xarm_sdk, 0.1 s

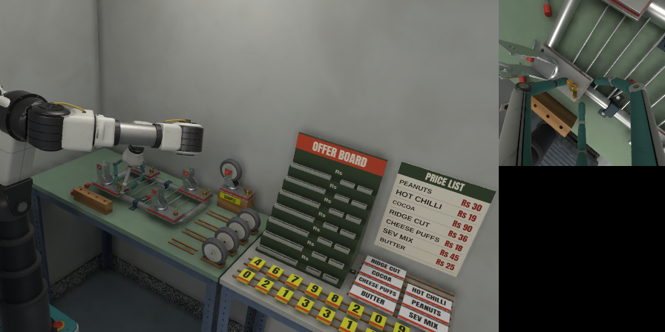R 469 -31 56, -2 29 -96, 6 -95 -29, 61, tips 0 -38 200, 32 18 199, -32 18 199. Base. Camera -636 -1120 981, 81 39 -45, 49 -86 13
arm.set_servo_cartesian([468.6, -30.6, 55.6, -163.0, 0.2, 3.9])
arm.set_gripper_position(296)
arm.move_thumb(0.0, -37.8, 199.7)
arm.move_index(31.5, 18.0, 199.0)
arm.move_middle(-31.6, 18.2, 199.1)
base.move(0.0, 0.0, 0.0)

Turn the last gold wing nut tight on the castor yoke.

arm.set_servo_cartesian([484.8, -51.1, 55.4, -163.0, 0.0, 3.6])
arm.set_gripper_position(300)
arm.move_thumb(0.0, -39.0, 199.9)
arm.move_index(31.6, 18.1, 199.0)
arm.move_middle(-32.6, 18.2, 199.2)
base.move(0.1, -0.1, 0.0)
